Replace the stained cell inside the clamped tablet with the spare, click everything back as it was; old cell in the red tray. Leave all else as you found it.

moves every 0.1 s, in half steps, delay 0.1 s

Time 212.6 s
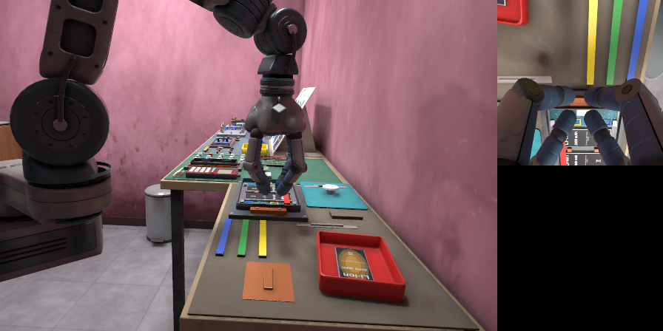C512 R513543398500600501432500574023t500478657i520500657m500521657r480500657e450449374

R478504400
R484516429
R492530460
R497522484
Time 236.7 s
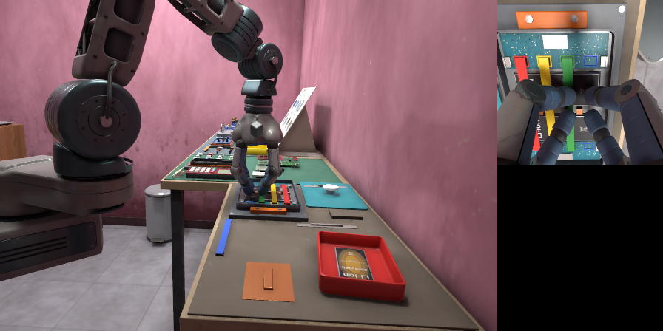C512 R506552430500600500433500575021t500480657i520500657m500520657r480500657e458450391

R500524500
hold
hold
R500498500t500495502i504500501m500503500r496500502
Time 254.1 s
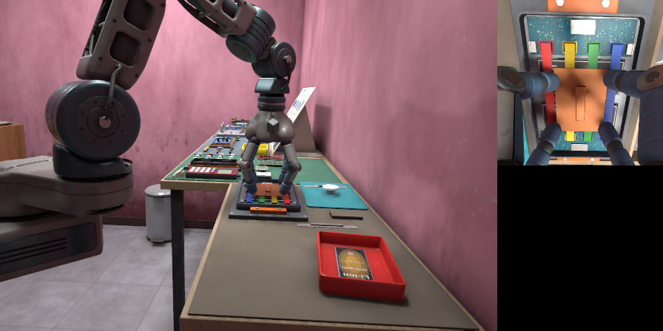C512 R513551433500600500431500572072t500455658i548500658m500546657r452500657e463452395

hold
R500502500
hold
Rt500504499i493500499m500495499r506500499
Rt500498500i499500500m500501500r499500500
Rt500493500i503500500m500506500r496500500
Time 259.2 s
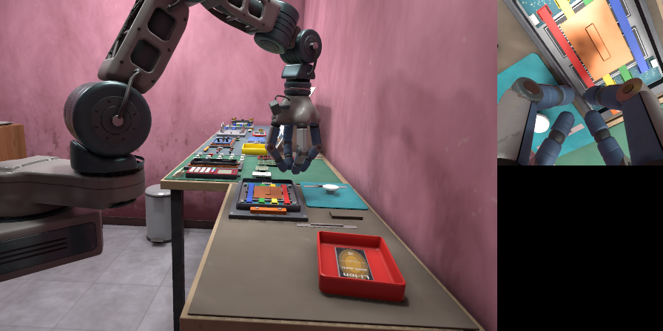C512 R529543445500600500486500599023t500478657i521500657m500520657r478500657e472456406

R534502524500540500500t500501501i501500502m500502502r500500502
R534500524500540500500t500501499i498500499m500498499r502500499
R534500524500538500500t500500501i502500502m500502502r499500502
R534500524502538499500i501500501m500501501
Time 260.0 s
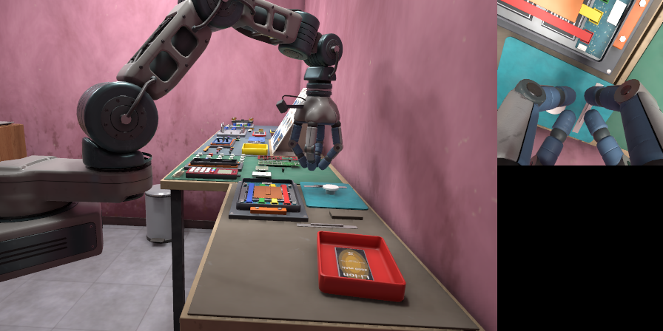C512 R543543455500600500543500590021t500480658i520500658m500520658r479500657e483464418

R535504522502536499500
R534510524502532499500
R523518517500526500500
R513524510500520500500
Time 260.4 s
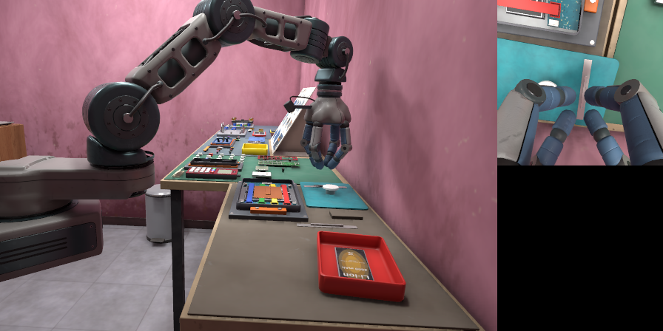C512 R550544460500600500565500576021t500480658i520500658m500520658r479500657e489470424

R507518505e507512499
hold
R499500498
hold
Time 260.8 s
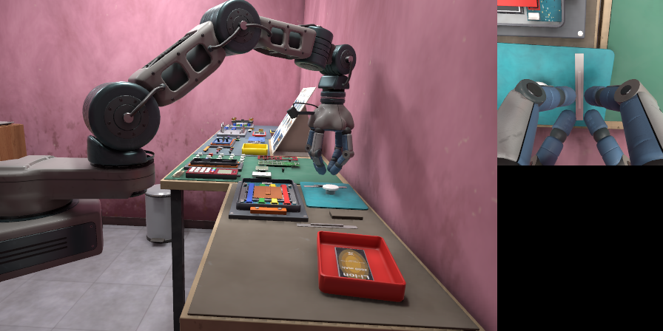C512 R552547461500600500572500569021t500480658i520500658m500520658r479500657e491473425

R500502500
R500518500
R500534500
R500538500
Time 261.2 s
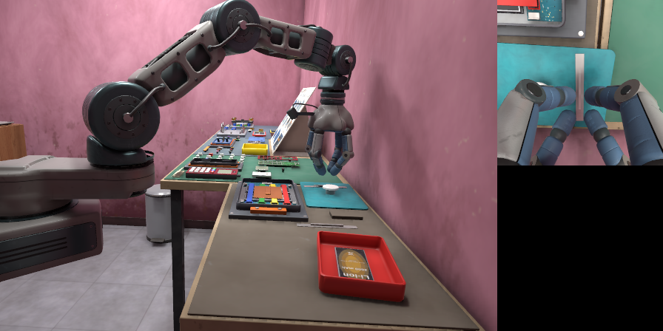C512 R552548461500600500572500570021t500480658i520500658m500520658r479500657e491473425

R499534498
R499526498
R500516500
R500508500
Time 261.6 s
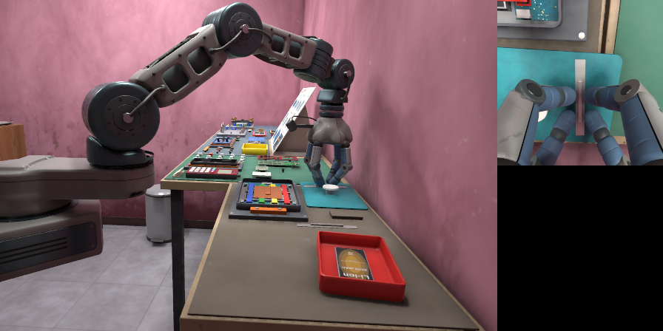C512 R552556461500600500572500570021t500480658i520500658m500520658r479500657e492474425

R500508500t500505500i495500500m500495500r505500500
hold
Rt500505500i494500500m500495500
Rt500505500i495500500m500495500r505500500
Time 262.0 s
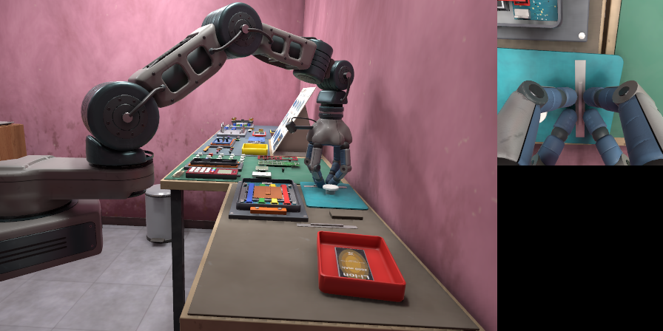C512 R552556461500600500572500570016t500483658i518500658m500517658r483500657e492474425

Rt500505498i493500497m500493497r506500497
Rt500512494i482500490m500482490r517500491
R503508500499502498500t500513493i480500489m500480489r519500490
Rt500514492i478500487m500478487r521500488
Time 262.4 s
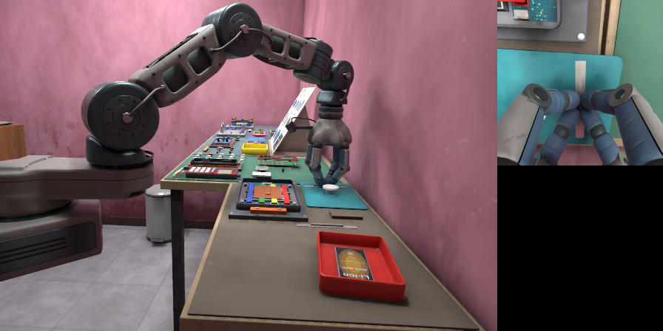C512 R552556462500600500572500570008t500486657i514500657m500514657r486500657e492474425

Rt500516491i475500485m500476485r524500486
Ri476500485
Rr523500486
R502504499i476500486m500476486
R502482499
R500458497
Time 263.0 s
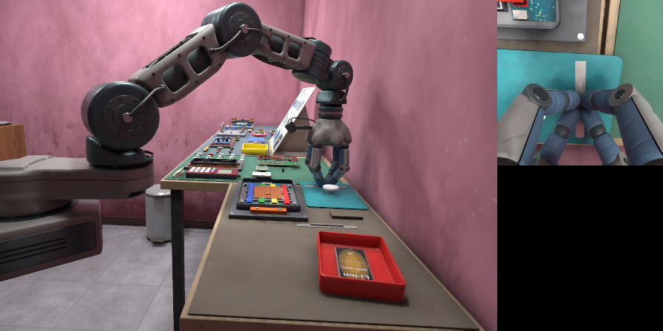C512 R552556462500600500572500569008t500486657i514500657m500514657r486500657e492474426

R486436496
R467434492t500515492i478500486m500478486r522500487
R437456483500502500500t500514492i478500487m500479487r521500488
R411482474i479500487r520500488
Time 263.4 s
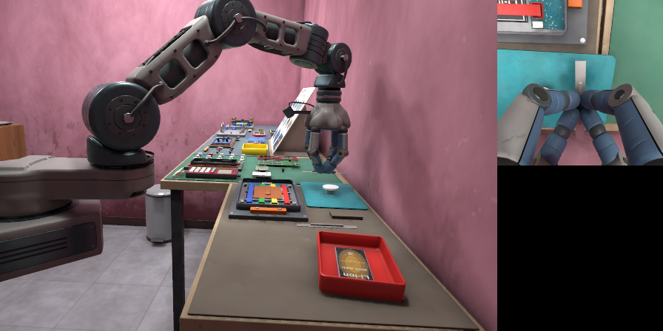C512 R549545460501600500572500569008t500487657i514500658m500514658r486500657e487468424

R399496468500502503500t500513493i479500488
R393500468500502503500m500480488e432452445
R397504470
R407510472500502500500
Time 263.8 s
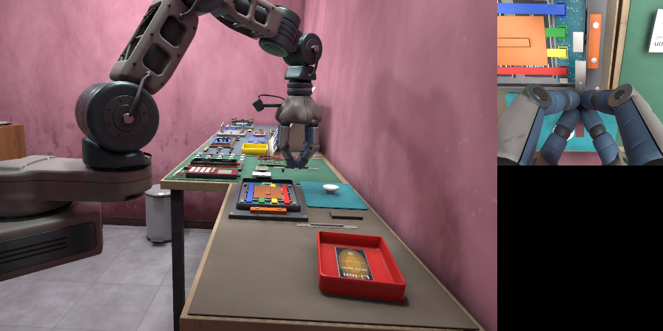C512 R528543454501600500573500568008t500487657i514500658m500514658r486500657e473456413

R439526484500502503500
R469538492500502503500
R492530497
hold
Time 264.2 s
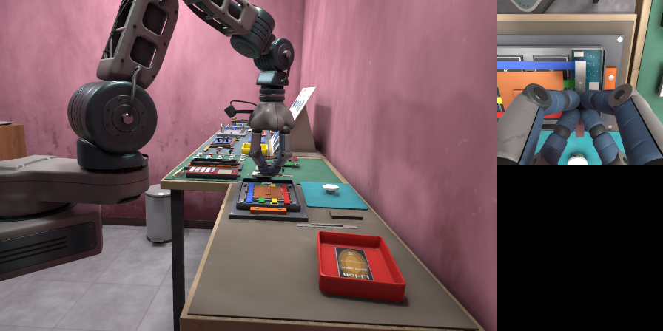C512 R514548450500600500574499567008t500487657i514500658m500514658r486500657e465452407

hold
Ri480500488r519500489
R500502500t500511494i482500490m500483490r517500491
R497508500500502500500t500509495i486500492m500486492r513500493
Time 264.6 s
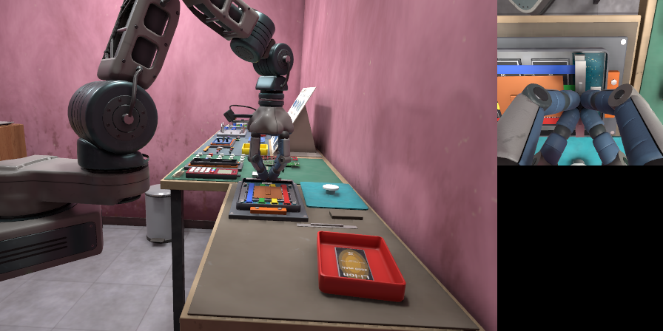C512 R514549450500600500574500567008t500487657i514500658m500514658r486500657e465452408

R494512500t500507497i489500494m500489494r510500495
R496512501t500506497i491500495m500491495r508500496
R498510501t500505498i492500496m500493496r507500497
R500508500t500504498i493500497m500494497r506500497
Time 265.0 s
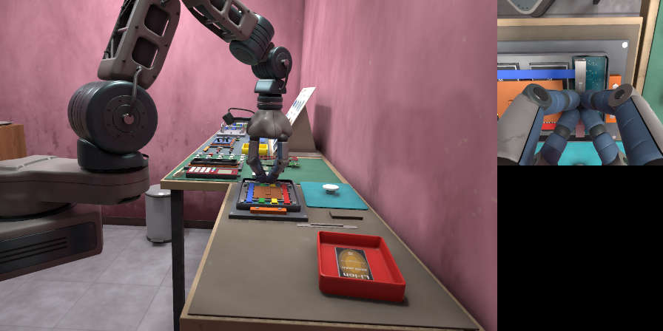C512 R513551450500600500575500566008t500486657i514500658m500514658r486500657e465452408

Ri494500497m500495497r505500497
Rt500503499i495500498m500495498r504500498
hold
Rt500499500i499500499m500499499r501500499
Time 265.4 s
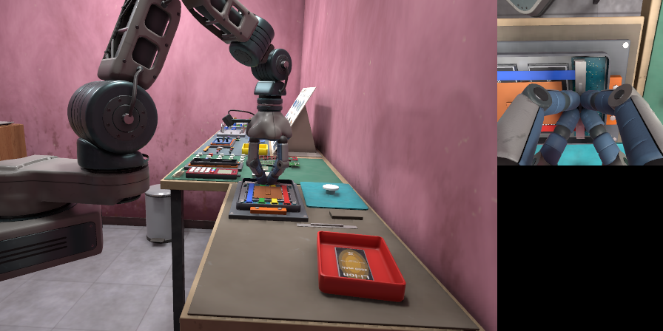C512 R513552450500600500575500566007t500487657i513500657m500513657r487500657e466452408

Rt500495500i504500500m500504500r496500500
Rt500493500i507500500m500507500r493500500
Rt500493501i508500501m500508501r493500501
Ri505500501
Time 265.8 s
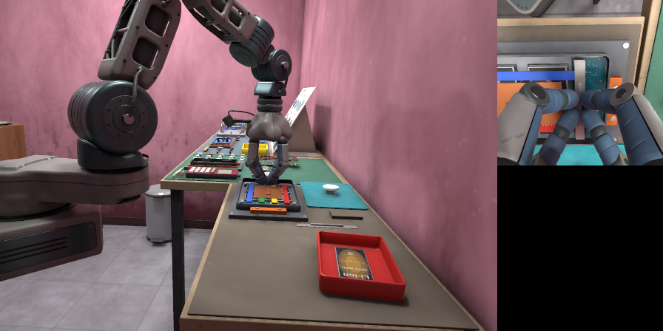C512 R513552450500600500575500566013t500483657i516500657m500516657r484500657e466452408

Rt500497501i502500500m500502500
hold
hold
R500490500
R502480499t500498500
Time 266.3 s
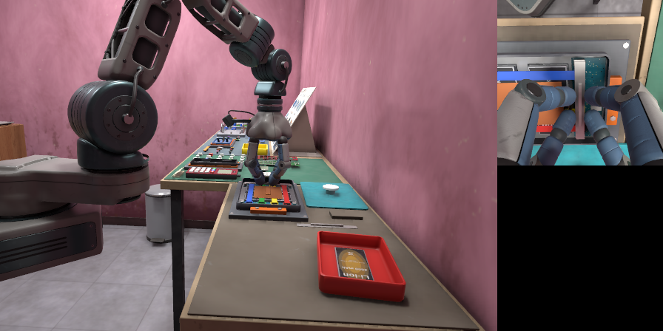C512 R513552450500600500575500566021t500480657i520500657m500520657r480500657e466452408

R502482493t500499500
R504490486500500497500t500501500
R507498483499502496500
R505502485499500496500
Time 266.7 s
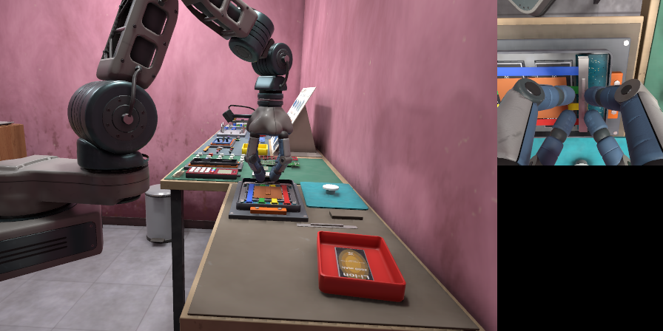C512 R514549448501600500575499566023t500478658i520500657m500520657r480500657e464452406

R502510490
R502512496
R503510500
hold
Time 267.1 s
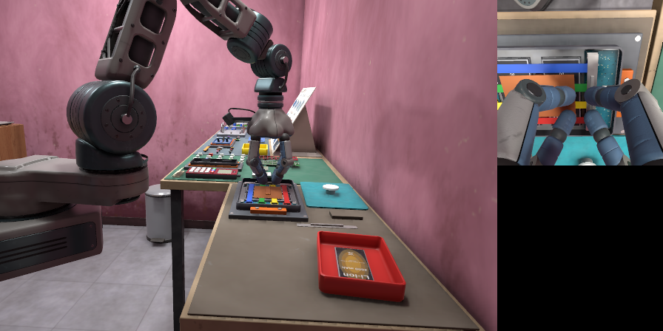C512 R515551446503600500575498566022t500480658i520500657m500520657r480500657e464451406

R498504501
R496506501
R496510501i501500501
R497514500500500503500m500501501
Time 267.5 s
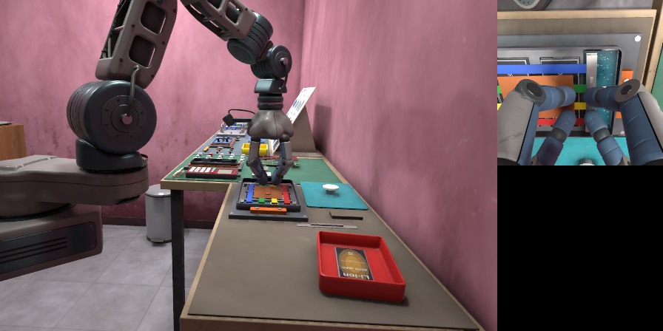C512 R515551447503600500575498566021t500480658i519500656m500520657r480500657e464451406

R499518498500500506500i503500502
R502520499i504500502m500502501
Ri505500503
hold
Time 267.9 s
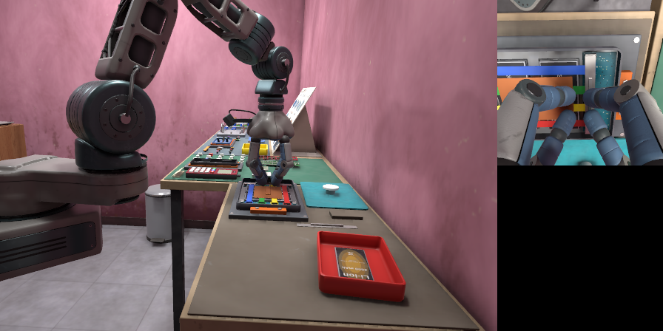C512 R515551447501600501575498566021t500480658i518500656m500519656r480500657e465452406

R500520497i506500503m500503502
hold
R499516498i507500504m500503503
R500498497
R500474494i508500504m500504503
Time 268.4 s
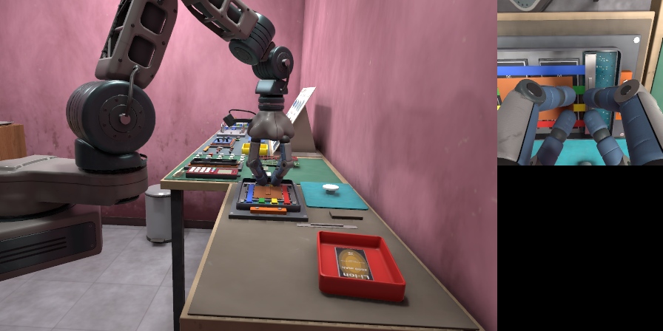C512 R514551447501600501575498566021t500480658i518500657m500519657r480500657e465452406

R510456478
R520452456i499500499m500499499
R535472430i496500498
R542492414
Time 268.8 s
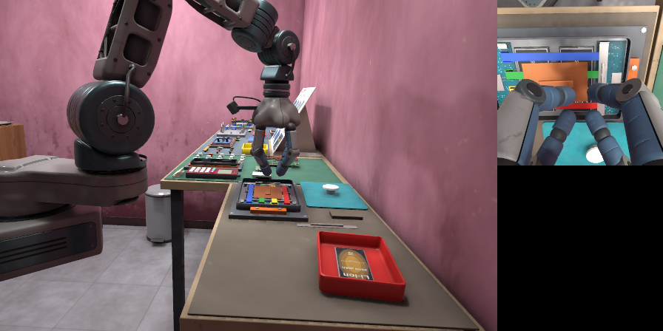C512 R518543440501600500575499566023t500480658i524500659m500522659r480500657e463451402

R545500405
R547500404498498501500
R548500403
R545502403e520510456
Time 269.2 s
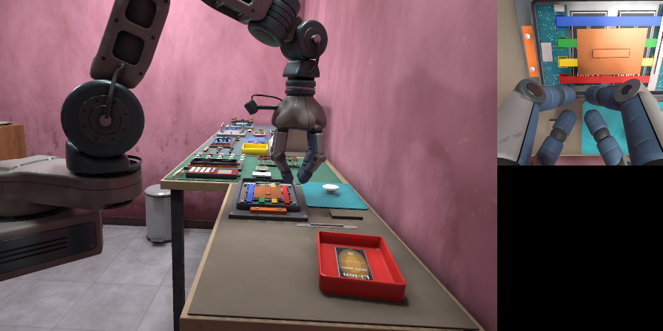C512 R526543422500600500575500567022t500480658i521500658m500521658r480500657e465451394

R544502404
R541504412
R530516440500498500500
R517528464
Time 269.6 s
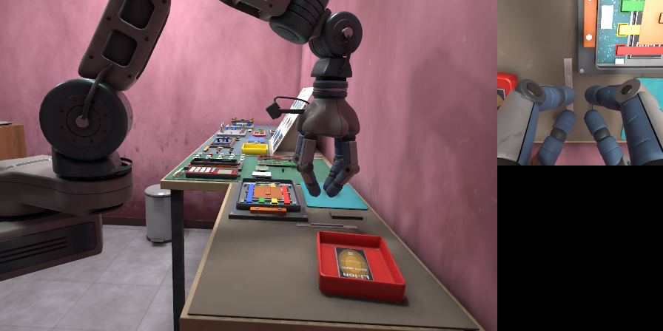C512 R537544400500600500574500567022t500480658i521500658m500521658r480500657e470453386

R505522485
R502508499
hold
hold
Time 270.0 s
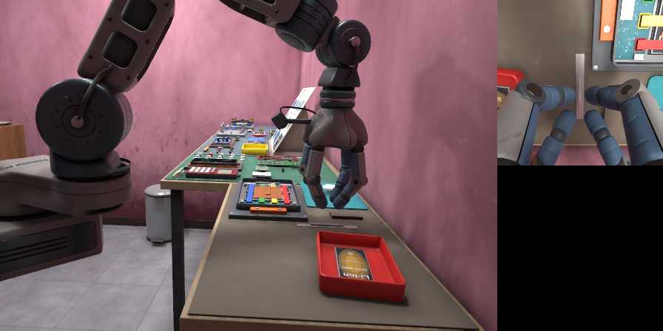C512 R538547398500600500574500568022t500480658i521500658m500521658r480500657e473455384

R500520500
R501538502500502500500
R501544502
R500540500
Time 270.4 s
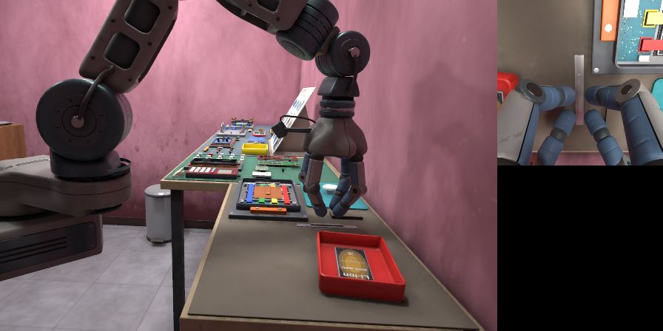C512 R539552398500600500574500567022t500480658i521500658m500521658r480500657e475456385

R500528500
R500516500
R500508500
R500508500
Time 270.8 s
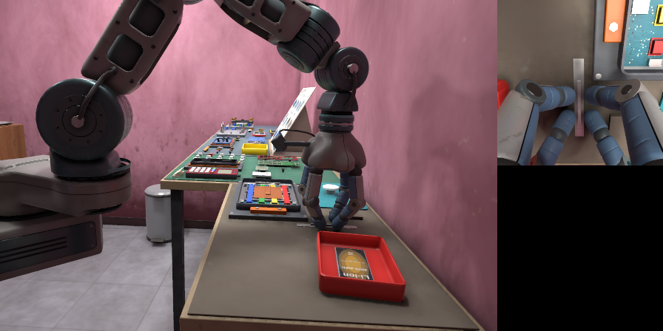C512 R539557398500600500574500567022t500480658i521500658m500520658r480500657e477457385

hold
Rt500505500i495500500m500495500r505500500
hold
Rt500506500i494500500m500494500r505500500
Rt500506500i494500500m500494500r505500500
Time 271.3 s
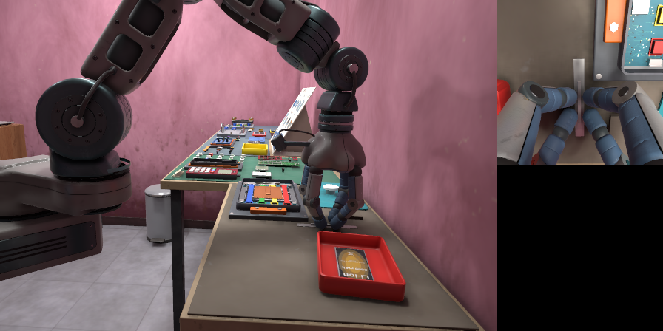C512 R539557398500600500574500567016t500483658i517500658m500518658r483500657e477457385

Rt500505498i493500497m500492497r506500497
Rt500513493i482500490m500481489r518500490
Rt500513493i481500489m500481489r518500490
Rt500514493i479500488m500479488r520500489
Rt500516491i476500486m500476486r523500486
hold
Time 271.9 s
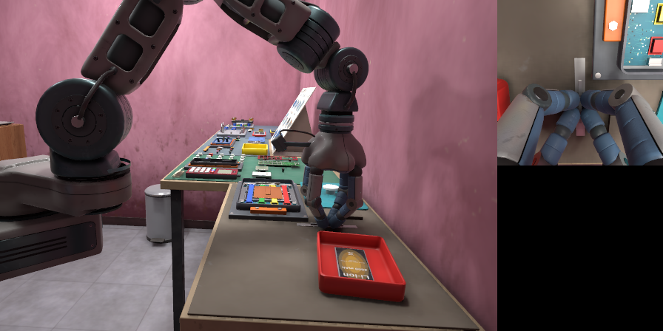C512 R539557398500600500574500567009t500486657i514500657m500514657r487500657e477457385

hold
R497486500i477500486m500477486r522500487
R497462500
R494438505
R484430512t500515492i478500487m500478487r521500488
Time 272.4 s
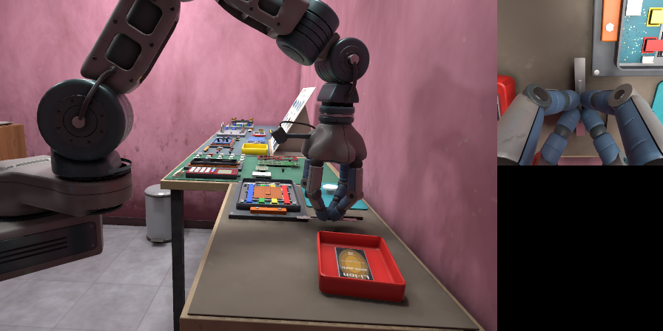C512 R538552398500600500574500567009t500486657i514500657m500514658r487500657e475456385

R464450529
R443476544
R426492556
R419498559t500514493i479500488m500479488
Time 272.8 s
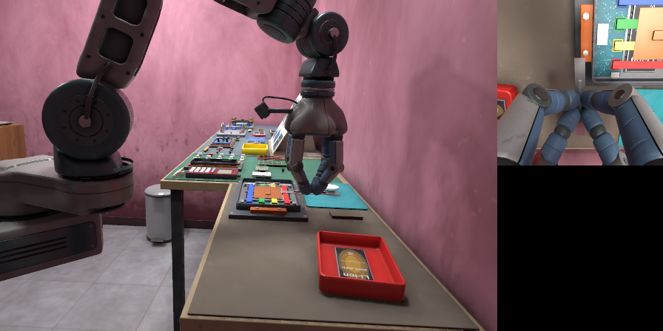C512 R529543405500600500574500567009t500486657i514500657m500514658r487500657e466451386

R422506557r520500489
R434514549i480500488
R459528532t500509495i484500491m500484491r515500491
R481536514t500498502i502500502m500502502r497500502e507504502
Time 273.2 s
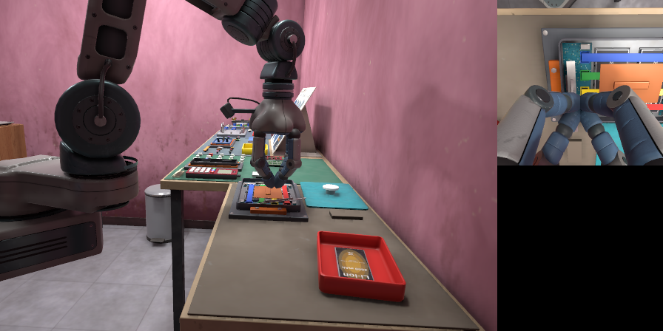C512 R514545416500600500574500567001t500490656i510500656m500510656r490500656e456448387

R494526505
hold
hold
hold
